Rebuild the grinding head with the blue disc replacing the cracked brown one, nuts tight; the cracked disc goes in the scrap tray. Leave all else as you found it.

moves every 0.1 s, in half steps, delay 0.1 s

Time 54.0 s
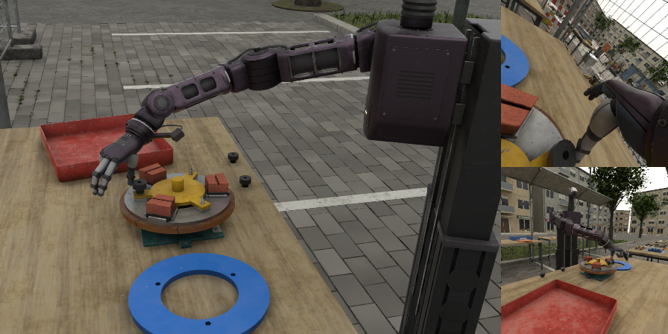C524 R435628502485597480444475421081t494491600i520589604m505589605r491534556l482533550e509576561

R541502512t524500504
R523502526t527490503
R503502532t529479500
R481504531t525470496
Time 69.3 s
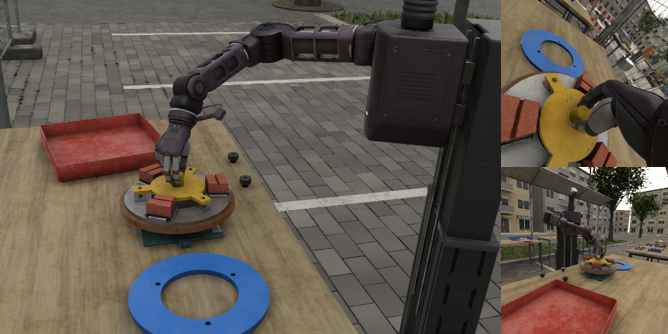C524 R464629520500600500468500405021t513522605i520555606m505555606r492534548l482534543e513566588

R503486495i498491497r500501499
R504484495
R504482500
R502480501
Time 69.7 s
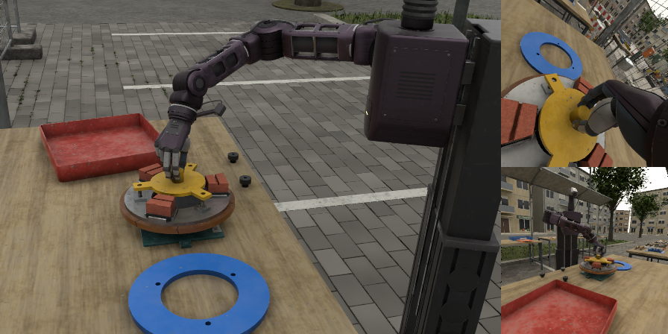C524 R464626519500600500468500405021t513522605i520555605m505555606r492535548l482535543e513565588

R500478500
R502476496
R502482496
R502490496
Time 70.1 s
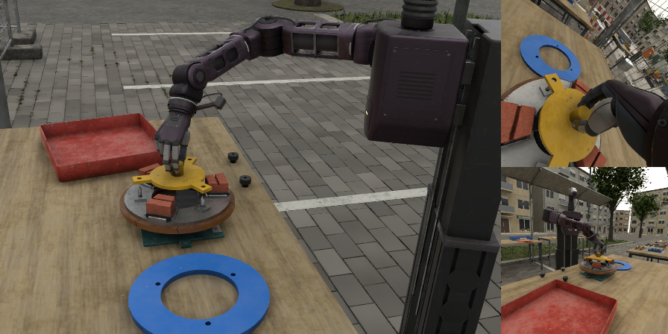C524 R464622520500600500468500405021t512522605i520555605m505555606r492535548l482535543e514563589

hold
hold
R502496514500506500500
R503496537500512500500e512486527
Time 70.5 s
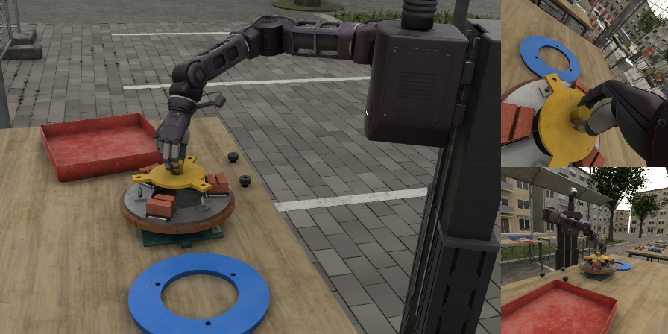C524 R464622520500600500468500405021t512522605i520555605m505555606r492535548l482535543e514562589

R501496564500518500500
R503498585500524500500
R503498598502528501500
R501496602502530501500
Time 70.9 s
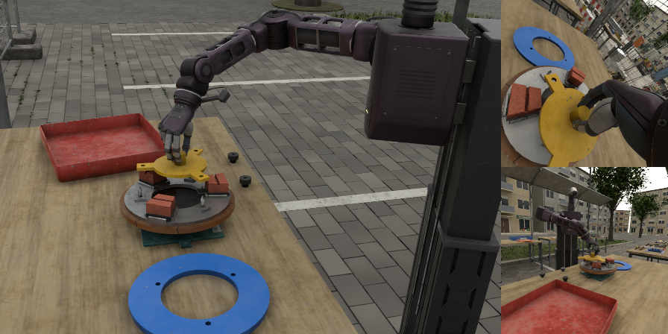C524 R464622535500600500454500411021t512522605i520555605m505555606r492535548l482535543e518560598

R501496604500530500500
R501496604500530500500
R501496602501530498500
R501496604503530499500
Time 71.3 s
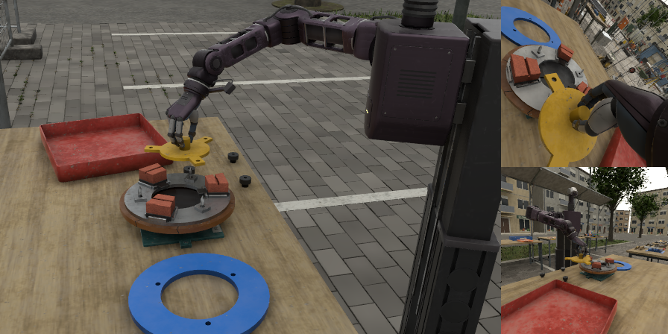C524 R464622558500600499435500424021t512522605i520555605m505555606r492535548l482535543e528559611

R501496602502528501500
R501496602500530500500
R501496604500530500500
R501496604502530501500
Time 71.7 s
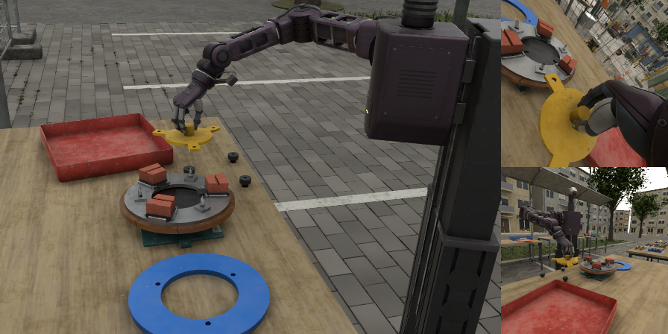C524 R463622580500600499420500439021t512522605i520555605m505555606r492535548l482535543e538559620

R501496604502530501500
R501496604500530500500
R501496604500530500500t503519494m499490495r500501499l500501500
R501496602502530501500
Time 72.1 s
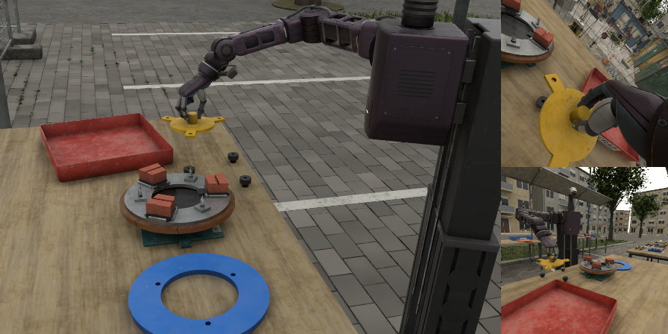C524 R463622603500600499409500458021t512522605i520555605m505555606r492535548l482535543e546561625

R501494602502530501500
R501494604502530501500
R501500602501530498500e496482500
R500508599500530500500
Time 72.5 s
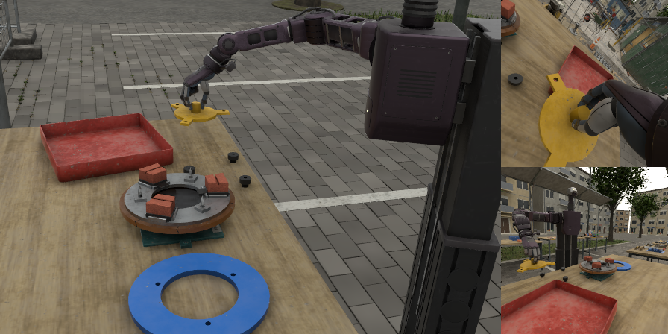C524 R463622625500600499402500479021t514522605i520555605m504555605r492536547l481535543e550562627

R499532583502524501500t500519494
R502568558502518501500
R502590529502510501500
R501596507
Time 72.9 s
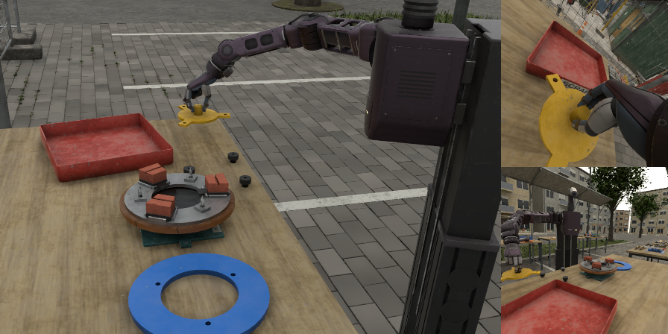C524 R463632641500600499400500495021t513522605i520555605m504555605r492536547l481535543e546565625

R503588497
R503570495
R502544496
R502526496
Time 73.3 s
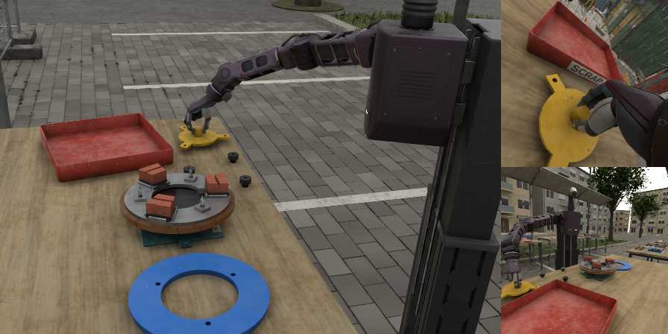C524 R463650642500600499400500495021t513522605i520555605m504555605r492536547l481535543e542578620

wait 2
R503498497
hold
R503500497t501518495m501493497
Rt501513497i500497500m501494498r500500501
Rt500499501i500508502m500504501r500495509l501497503
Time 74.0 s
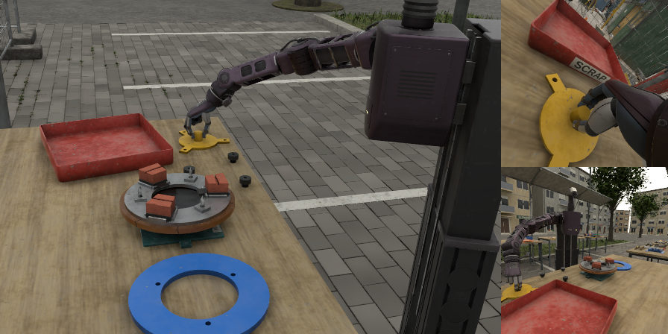C524 R463652642500600500400500495021t512522605i520555605m504555605r492536547l481535543e540581618

Rt500480502i500523502m499516502r499500535l503494520
Rt499472500i499527500m499528501r497531553l501509541
Rt501474498i498524497m499525500r496555545l495541543
Rt501483496i498514496r499550521l492553525
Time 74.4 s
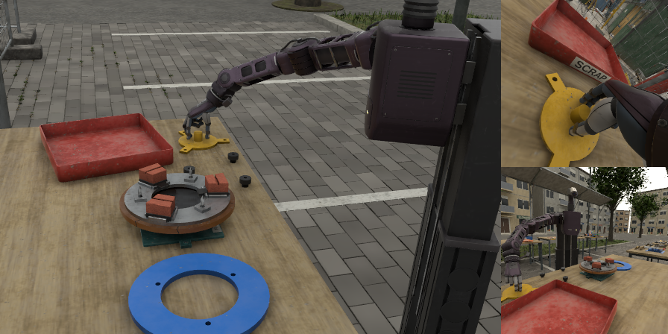C524 R463652642500600500400500495054t512506607i520575608m504570607r491535582l484529564e540581618

R502496496m499509499l495546502
Rt500496499m500506499r501512498l498520495
Rm500504499r500507499l500509496
hold
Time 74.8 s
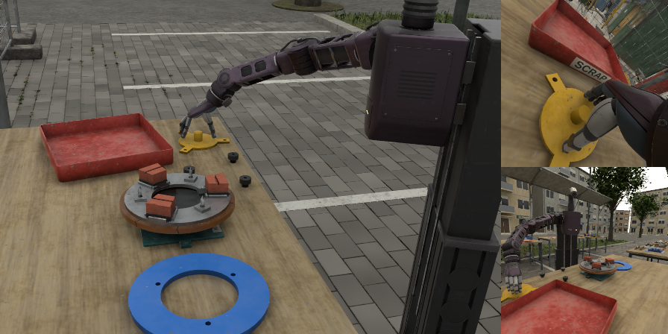C524 R463652641500600500400500495081t513490603i518586605m503588606r490585603l477585587e540581618

R501494498t500509501i500497500m500494499r500494500l500498501
R501480498t500512501i500490500m500488500r500488500l500492504
R503460497t500514501m500488500r500489500e511464518
R503432497t500505500m500494500r500496500l500494503
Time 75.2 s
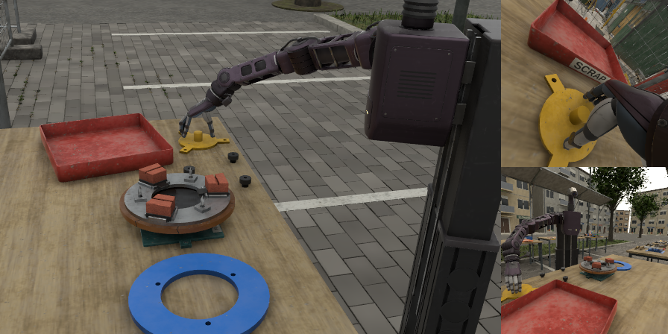C524 R463651642500600500400500495073t513497604i518581607m504584605r490583602l477584588e541580619

R503408495t500504500i500500499m500495500r500496500l500495502
R503396488t500503500m500499500r500496500
R504398478499504497500t500510500i500497500m500497500
R506416450498508495500t500504500i500498500m500499500
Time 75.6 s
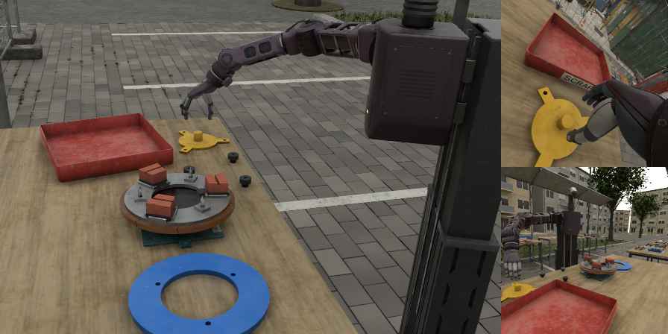C524 R463634641500600500400500495059t513504605i518576605m504576605r490576602l477577591e546567625

R509442418497514492500t500509500i500494500m500496500
R512470398497516492500t500496500i500499500m500499500e504448502
R513490391495518491500i500501500e495464496
R512498389495518491500e485480491
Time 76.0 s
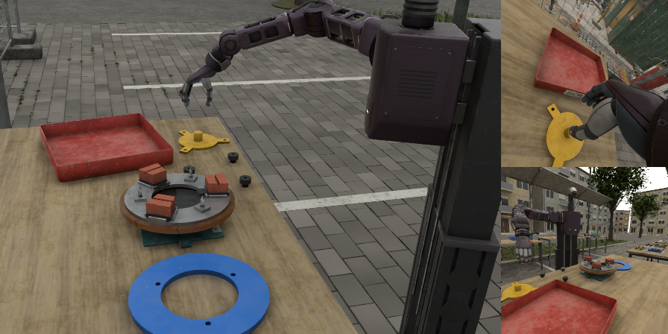C524 R464621627504600499400504504049t513511605i518571605m504573605r490574602l477576591e549555627

R510500388496518489500
R510498388496520489500
R511498390495520491500
R511498390495518491500
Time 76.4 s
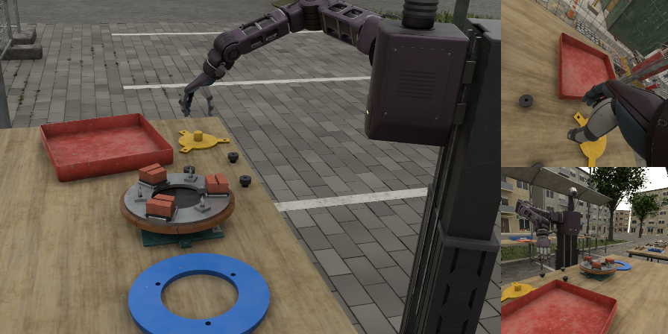C524 R467621603511599495402511517056t513506605i518574605m504574605r490574602l477576591e544551624

R512500389495518491500e450486461
R512500389495518491500
R511498390495518491500
R512498389496518489500
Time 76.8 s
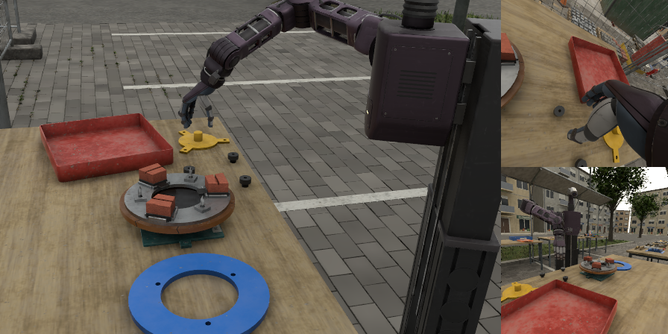C524 R469621581516598491406518529056t513506605i518574605m504574605r490574602l477576591e535548616

R513500391498518490500
R512500389498518490500e447492434
R511500390495518491500e448486423
R510498392495518491500e453488421
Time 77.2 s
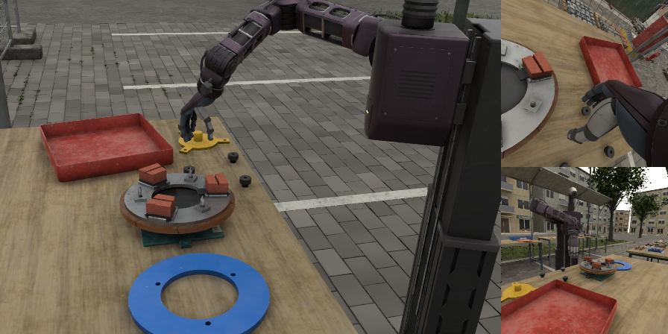C524 R472621557521597486412525541056t513506605i518574605m504574605r490574602l477576591e523548603

R513498391495518491500e456498418
R514498390497518492500e461498414
R513500391497518492500e467496410
R511500390496518489500e470506407
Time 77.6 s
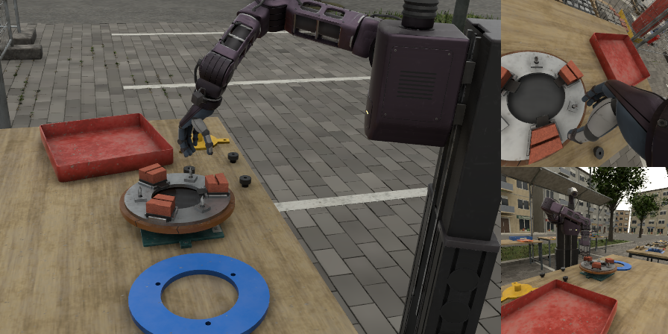C524 R474621535525595480420532552056t513506605i518574605m504574605r490574602l477576591e514546586

R513500391496518489500e477506406
R512500398497516492500e484504407
R511504410498514495500e489522424
R507516442497508497500e492540456
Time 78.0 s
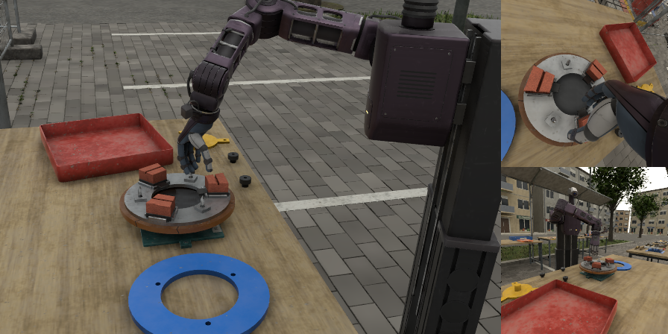C524 R476621512529592475430538561056t513506605i518574605m504574605r490574602l477576591e509547566

R503528479498504499500e495546491
R501522498
hold
hold
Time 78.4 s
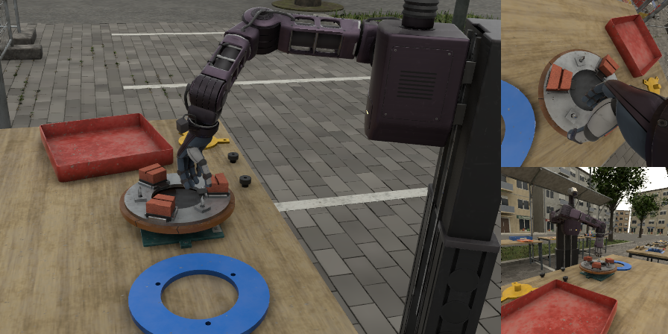C524 R477625505529592473434540563056t513506605i518574605m504574605r490574602l477576591e507555561

hold
R503516499e499518502
R503534499e498540504
R500544500e500546500
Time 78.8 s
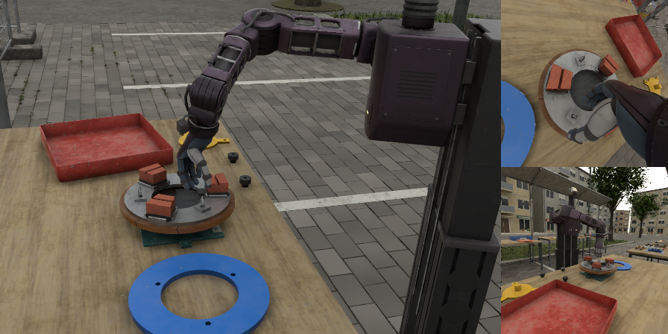C524 R477626505529592473433540563056t513506605i518574605m504574605r490574602l477576591e507556561

R499546497e502544496
R501544498e504546502
R503536497e503540499
R506526496e503526499
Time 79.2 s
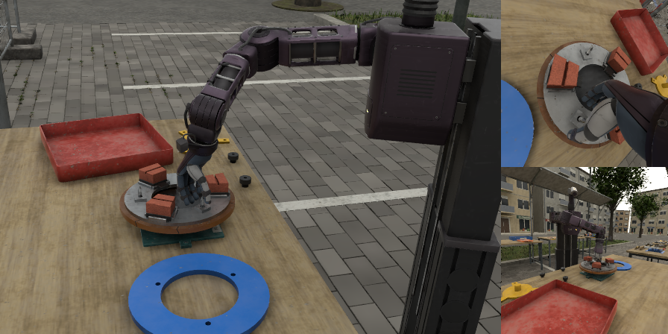C524 R477636505529592473433540563056t513506605i518574605m504574605r490574602l477576591e508566561

R508514493e503522497
R511508490e503520497
R511502490e502514496
R510500492
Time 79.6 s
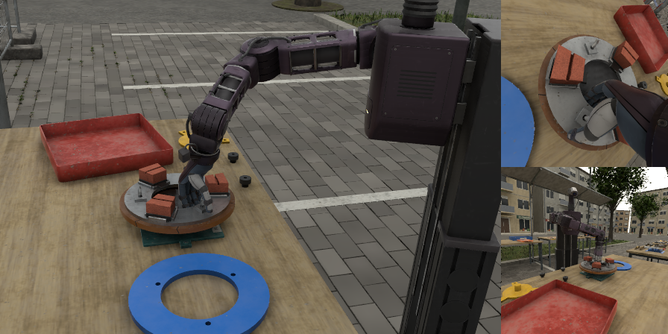C524 R478640504529592473433540563056t513506605i518574605m504574605r490575602l477576591e508571560

hold
Ri500498500r500497500l500499500
Ri500497500
Rt500506500i500499500m500494500r500499500l500497501
Rt500511500m500488500r500501500
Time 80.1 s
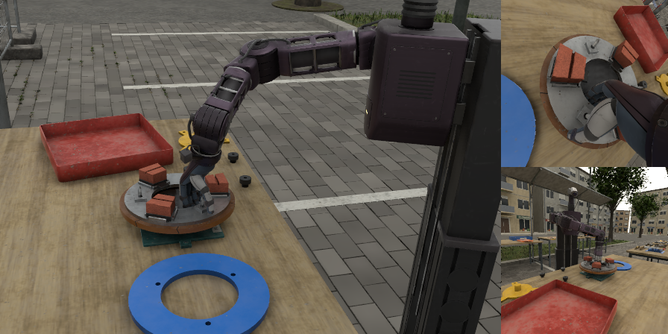C524 R478640503528592473433539563057t513506605i518575605m504574605r490576602l477577591e508572560

Rt500511500m500491500
Rt500510500m500502500
Rt499500500i500498500m500498499
Rt500508498i500492500m500495498r500499500
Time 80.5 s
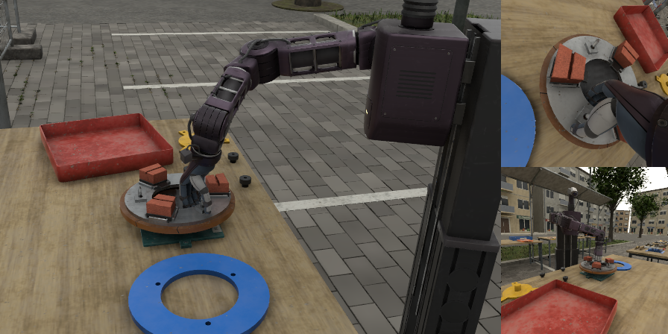C524 R478640503528592473433539563044t513517605i518575605m504571606r490577602l477576591e508572560

Rt502523492i499483499m500489498r500496500l500497501
Rt505538483i499474497m500485497r500494500l500496501
Rt505535482i499474496m500485497r500493500l500496501
Rt505536480i500471494m500482496r500493500l499496501
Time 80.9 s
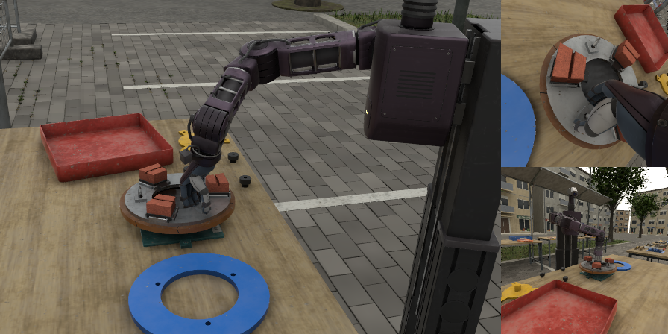C524 R478640503529592473433540563034t513524603i517571605m504569605r490575602l478576591e508572560

Rt505537480i500471494m500482496l499495501
R504498495
R504498495t505537479r500494499
R504498495500500500500
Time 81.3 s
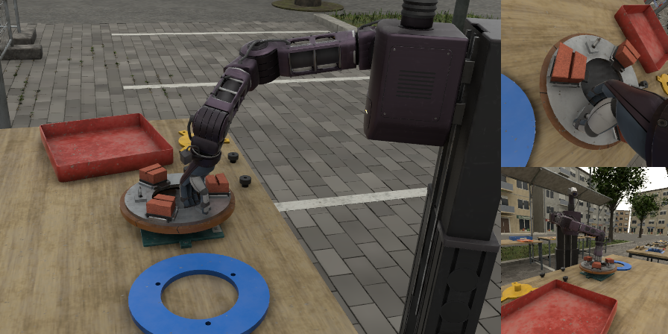C524 R478641503529592473433540563031t513524603i517570605m503565606r489572602l478574591e508572560

R504500495
hold
R503500497
R503502497
Rm501486495r500494500l498496501
R503504497
R502504496
R502500496499500497500
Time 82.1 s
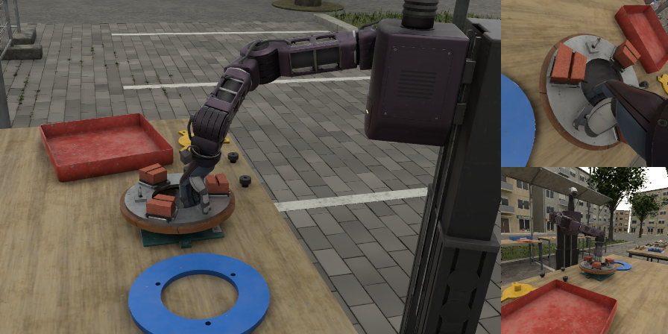C524 R478641503529592472433540562031t513523604i517568605m504565605r489571602l478574592e508572561

R502494496495500496500
R502488496494500493500i500475494m500487496
R502484496t504539478e497482501
R503478497498502499500e496472500
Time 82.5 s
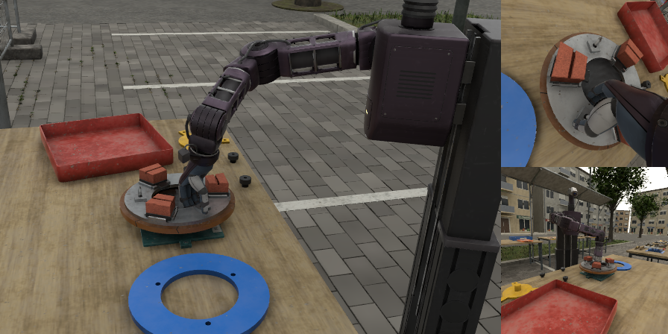C524 R478640503532590470434544561030t513523604i517568605m504564605r489570602l478574592e508573561

R503478497e497476501
Re498484499
hold
R503490497502500501500
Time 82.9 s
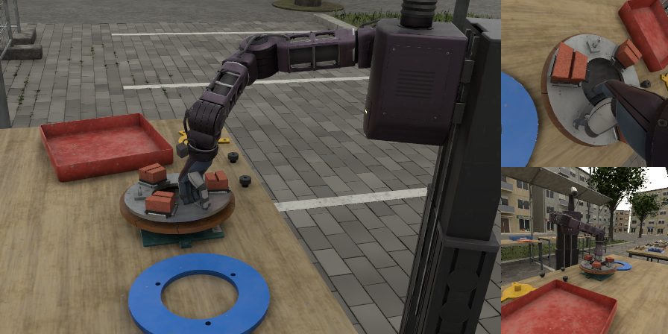C524 R478638503533589469435546561030t513524603i517568605m504564605r489571602l478574591e508569562

hold
hold
R500488500
R497484501e497482497
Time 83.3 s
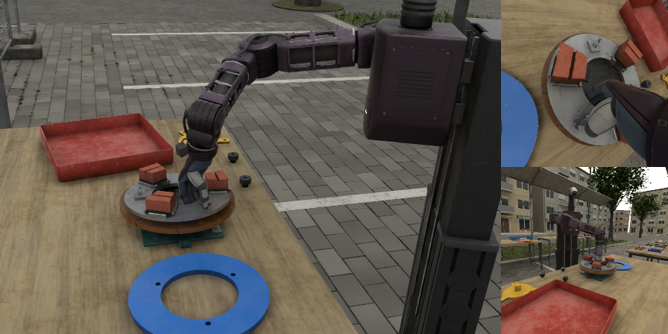C524 R478638503534589468435546560030t513524603i517569605m504564605r489571602l478574591e508569562

R497480501t504538479l497496501e496470494
R500482500e498472495
R499482502
R499482502
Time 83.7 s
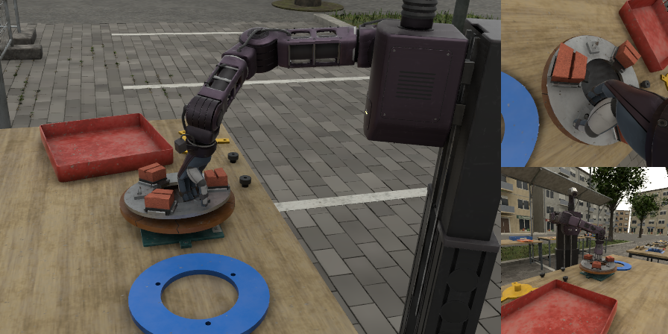C524 R478636503535588467436548560031t513524603i516569605m504565606r489571602l477574591e508565562

R499480502
R498480499
R501482498
R503474499507500508500
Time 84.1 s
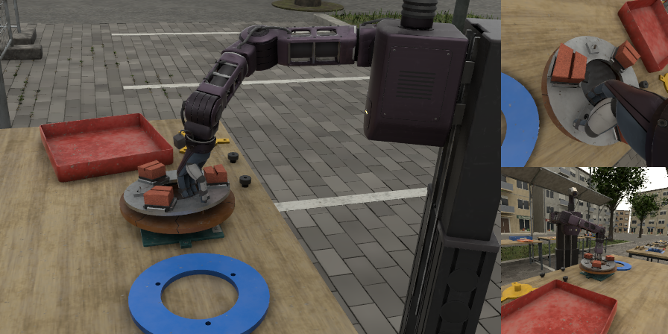C524 R477634503535588467436548560031t513523603i516569605m503565606r489571602l477574591e507564562

R502474501
R501476503i501472494m500485495e498472495
R499478502e498476490
R498474499e501476494
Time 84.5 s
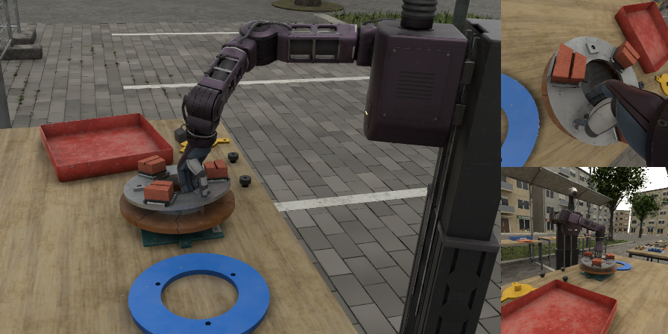C524 R477631504534588468435547560031t513524603i517570605m503565606r489571602l477574591e507561562

R501470498e501470494
R504466502508500506500e502464496
R506464511509496509500e503456503
R512468527507492508500e504452515
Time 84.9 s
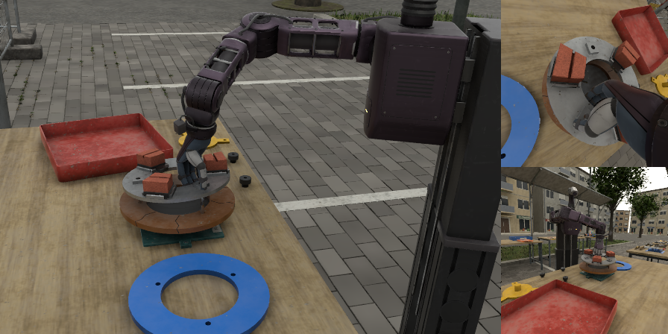C524 R477626504534589468435546560031t513523603i517570605m503565606r489571602l477574591e507557562

R521476556506482505500t503538480e509452546
R529486584506472505500e515460573
R533490599506466505500e522468590
R536492603506466505500e530474593
